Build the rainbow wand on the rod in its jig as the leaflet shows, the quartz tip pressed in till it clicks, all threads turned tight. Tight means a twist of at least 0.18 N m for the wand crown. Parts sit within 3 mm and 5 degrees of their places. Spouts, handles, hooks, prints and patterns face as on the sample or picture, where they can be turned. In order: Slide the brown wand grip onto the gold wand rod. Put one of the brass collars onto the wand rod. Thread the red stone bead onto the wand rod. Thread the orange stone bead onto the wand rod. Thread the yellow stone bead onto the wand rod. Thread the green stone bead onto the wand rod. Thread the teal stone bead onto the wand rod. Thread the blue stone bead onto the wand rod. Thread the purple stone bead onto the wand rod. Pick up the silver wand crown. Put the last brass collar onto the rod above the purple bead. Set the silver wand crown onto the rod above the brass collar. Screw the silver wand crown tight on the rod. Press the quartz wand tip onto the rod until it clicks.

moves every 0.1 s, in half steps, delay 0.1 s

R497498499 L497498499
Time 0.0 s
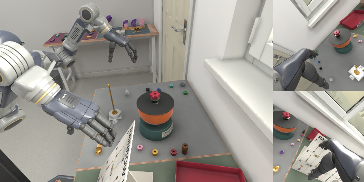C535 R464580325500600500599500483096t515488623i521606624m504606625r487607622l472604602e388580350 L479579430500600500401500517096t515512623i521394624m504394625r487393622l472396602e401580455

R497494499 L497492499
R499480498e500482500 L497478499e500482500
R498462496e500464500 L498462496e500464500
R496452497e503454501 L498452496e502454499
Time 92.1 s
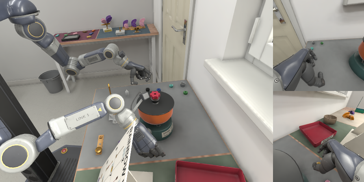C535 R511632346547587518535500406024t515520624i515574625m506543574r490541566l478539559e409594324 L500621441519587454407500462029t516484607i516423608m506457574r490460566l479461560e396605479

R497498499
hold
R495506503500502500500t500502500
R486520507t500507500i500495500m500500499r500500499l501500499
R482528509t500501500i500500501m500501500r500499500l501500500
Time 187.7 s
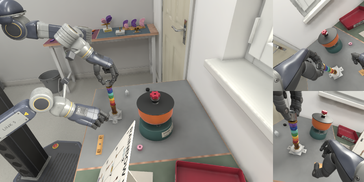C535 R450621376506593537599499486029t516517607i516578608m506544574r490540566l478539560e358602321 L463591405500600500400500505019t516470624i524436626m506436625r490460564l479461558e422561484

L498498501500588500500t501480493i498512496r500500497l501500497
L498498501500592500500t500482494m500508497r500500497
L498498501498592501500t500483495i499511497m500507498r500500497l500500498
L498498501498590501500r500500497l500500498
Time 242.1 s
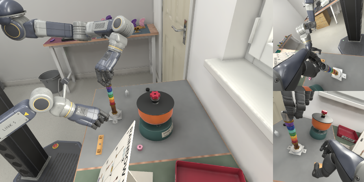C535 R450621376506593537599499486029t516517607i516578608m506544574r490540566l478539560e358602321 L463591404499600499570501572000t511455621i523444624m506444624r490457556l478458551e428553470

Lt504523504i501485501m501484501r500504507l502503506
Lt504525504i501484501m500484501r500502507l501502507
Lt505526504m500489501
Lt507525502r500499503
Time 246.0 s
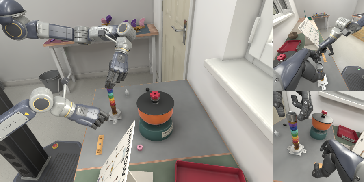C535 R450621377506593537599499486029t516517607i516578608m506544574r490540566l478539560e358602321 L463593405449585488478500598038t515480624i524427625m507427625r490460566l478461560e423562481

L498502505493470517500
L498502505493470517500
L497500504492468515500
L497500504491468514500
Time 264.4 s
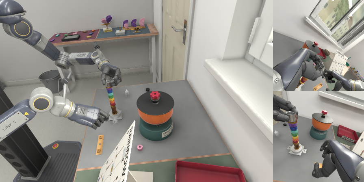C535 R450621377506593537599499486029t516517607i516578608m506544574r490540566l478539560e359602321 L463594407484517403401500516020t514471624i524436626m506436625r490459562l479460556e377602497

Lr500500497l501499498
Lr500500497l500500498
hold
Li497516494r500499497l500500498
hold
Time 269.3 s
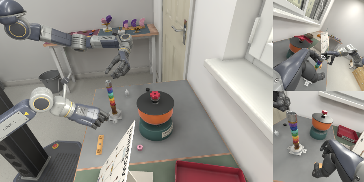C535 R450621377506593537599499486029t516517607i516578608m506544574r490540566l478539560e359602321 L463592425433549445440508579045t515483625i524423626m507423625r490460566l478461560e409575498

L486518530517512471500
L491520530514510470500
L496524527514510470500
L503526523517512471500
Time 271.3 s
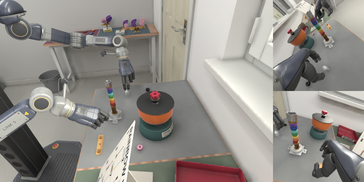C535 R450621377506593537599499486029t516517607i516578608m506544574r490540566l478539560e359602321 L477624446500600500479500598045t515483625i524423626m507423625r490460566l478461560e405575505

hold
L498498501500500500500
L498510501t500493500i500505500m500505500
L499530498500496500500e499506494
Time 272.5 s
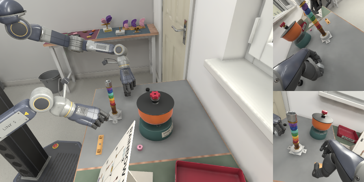C535 R450621377506593537599499486029t516517607i516578608m506544574r490540566l478539560e358602321 L477637446500600500476500597021t516469623i524433625m506432624r490460565l479461558e403579502

Lm500499501
Lt500497500i500504500m500504500
Lt500496500i500504500m500505500
Lt500495500i500504500m500505500
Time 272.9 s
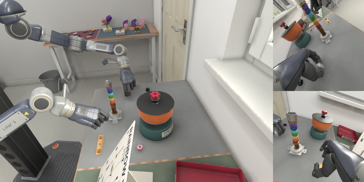C535 R450621377506593537599499486029t516517607i516578608m506544574r490540566l478539560e358602321 L477637446500600500476500597022t515472624i523434625m506435625r490460566l479461560e403579502

Lt500496500i500504500m500505500
Li500504500m500505500
Lt500497500i500504500m500505500
Lt500497500i500504500m500501500
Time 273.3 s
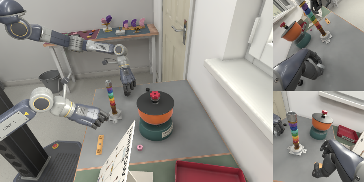C535 R450621377506593537599499486029t516517607i516578608m506544574r490540566l478539560e358602321 L477637446500600500476500597015t515469624i524439625m507439626r490460566l479461560e403579502

Lt500501500i500504500
Li500503500
Lt500494498m500505498r500500499l500500499
Lt501487497i499503499m499506498r500500497l500500497
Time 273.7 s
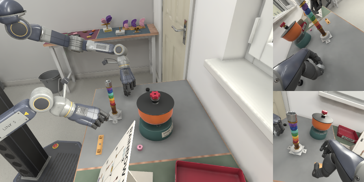C535 R450621377506593537599499486029t516517607i516578608m506544574r490540566l478539560e358602321 L477637446500600500476500597014t515470624i524441626m507440625r490460566l479461560e403579502

Lt501491498i499501499m500504499
Lt501491498i499503499m500504499r500500497l501500497
Lt500491498i499504498m500506498r500500497l501499497
Lt500490497i499505498
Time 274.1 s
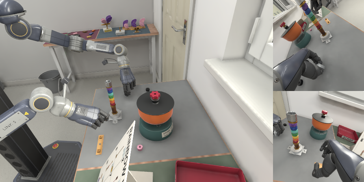C535 R450621377506593537599499486029t516517607i516578608m506544574r490540566l478539560e358602321 L477637447500600500476500597012t516467624i523440626m507440626r490460562l479461556e403579502

Lm499506497r500500497l500500498
Lt500489496r500500497l500500498
L497482499m500506497l500500498
L496456497i499505498r500499497l500499498
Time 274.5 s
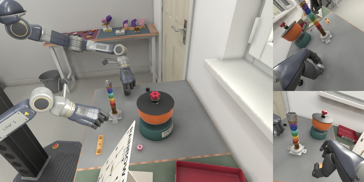C535 R450621377506593537599499486029t516517607i516578608m506544574r490540566l478539560e358602321 L476636446500600500476500597011t516467624i523441625m506441625r490460559l479460553e403579503

L494430489500504500500l500499498e512470514
L491412473500506500500t500488496m500507497e519462510
L486402460500508500500r499499499l500499499e522460504
L484402456500508500500e525458500
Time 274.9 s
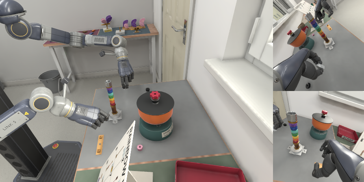C535 R450621377506593537599499486029t516517607i516578608m506544574r490540566l478539560e359602321 L475618441500600500480500598011t516467624i523441625m507441625r490459557l478459551e406572505

L482402457500508500500t500487496i499506498m499507497r499498499e528456497
L482402457498508501500e529456491
L484402456498508501500e531454486
L482404453500510500500e533452481
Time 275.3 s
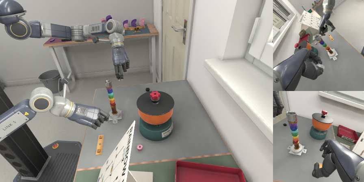C535 R450621377506593537599499486029t516517607i516578608m506544574r490540566l478539560e359602321 L472596432500600500486500599011t515467624i523441625m506441625r490457556l478458551e412562504

L478414441500510500500t500486496m500508497e532456474
L473430426500508500500e533462465
L470448416500508500500e533472456
L468464413500508500500e531476452
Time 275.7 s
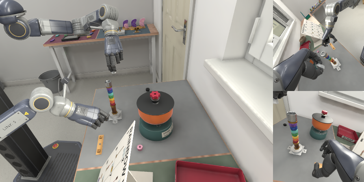C535 R450621377506593537599499486029t516517607i516578608m506544574r490540566l478539560e359602321 L466581417500600500493500600011t515467624i523441625m506441625r490457556l478458551e419553497

L474486428500506500500
L484510456498504501500
L491520482498502501500
hold
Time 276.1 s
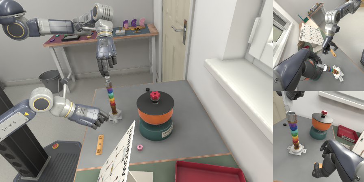C535 R450621376506593537599499486029t516517607i516578608m506544574r490540566l478539560e359602321 L463581406500600500496500600011t515467624i523441625m506441625r490457556l478458551e422553491

hold
hold
hold
L497504499501506497500
L497508499500510496500
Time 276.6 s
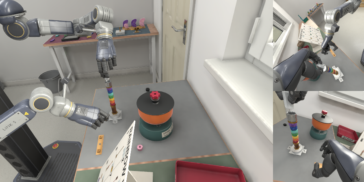C535 R450621377506593537599499486029t516517607i516578608m506544574r490540566l478539560e359602321 L463582406500600500497500600011t515467624i523441625m506441625r490457556l478458551e422554491

L497510499500510496500
L497510499
L497510499
L497510499500502500500
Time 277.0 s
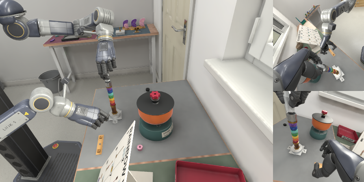C535 R450621377506593537599499486029t516517607i516578608m506544574r490540566l478539560e359602321 L463584405502600500502500600011t515467624i523441625m506441625r490457556l478458551e422555491

L498510501
L498510501
hold
hold
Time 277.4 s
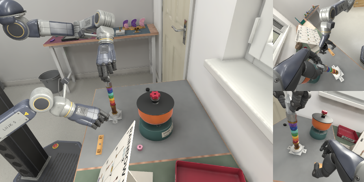C535 R450621377506593537599499486029t516517607i516578608m506544574r490540566l478539560e359602321 L463586405502600500503500600011t515467624i523441625m506441625r490457556l478458551e421556491

L498502501t500484494i499507498m499510495
L498508501t500479492i499509497m499512494
L498512501i499510497
L498514501t500479492m500512494
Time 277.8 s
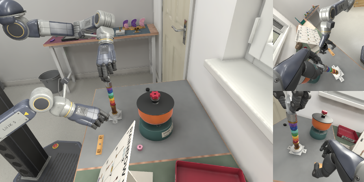C535 R450621377506593537599499486029t516517607i516578608m506544574r490540566l478539560e359602321 L463587405503600499503500600009t515466624i524442625m505441625r490457556l478458551e421557491

L498516501i498509497
L498518501
L498518501
L498518501
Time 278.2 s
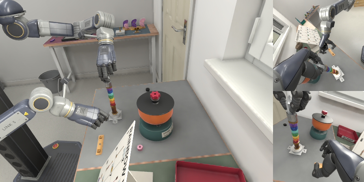C535 R449621377506593537599499486029t516517607i516578608m506544574r490540566l478539560e359602321 L463587405503600499503501600009t515466623i524442625m506441624r490457556l478458551e421557491

hold
L498520501t503478492m500512496
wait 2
L498506501500500500500
L496508502503500501500
L496508502
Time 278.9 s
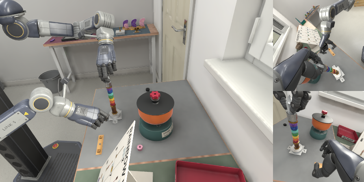C535 R450621377506593537599499486029t516517607i516578608m506544574r490540566l478539560e359602321 L463587405503600499503501600009t516466624i524442625m507441625r490457556l478458551e421557491

L496504502
hold
hold
L498498501500500500500
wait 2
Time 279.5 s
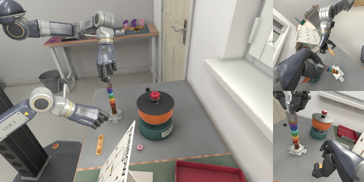C535 R450621377506593537599499486029t516517607i516578608m506544574r490540566l478539560e359602321 L463587405503600500503500600009t516466624i524442625m507440626r490457556l478458551e421557491

L497500499
Lt501481493i498508497m499511495
Lt500492498i499503499m499505498
Lt500501500i500499500m500499500
Lt500502500i500498500m500498500
Lt500503500i500497500m501497500
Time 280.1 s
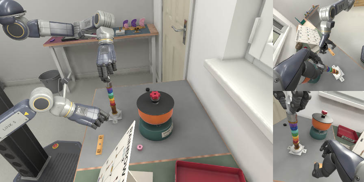C535 R450621377506593537599499486029t516517607i516578608m506544574r490540566l478539560e359602321 L463587405503600500503500600013t516468624i524440625m507439626r490457556l478458551e421557491

Lt500503500i500496500m501496500
Lt500510500i500488500m500489500r500500503l501502502
Lt500510500r500501504l501503503
Lt500507500r500502507l500502505
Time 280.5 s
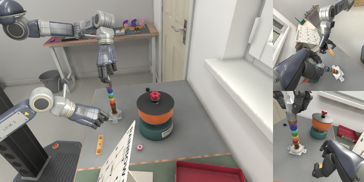C535 R450621377506593537599499486029t516517607i516578608m506544574r490540566l478539560e359602321 L463587405503600500503500600031t515476624i524431625m507430626r490458558l479460553e421557491

Li499497500l500501504
Lr500500504
Lr500500502l501500502
Lr500500502l501500502
hold
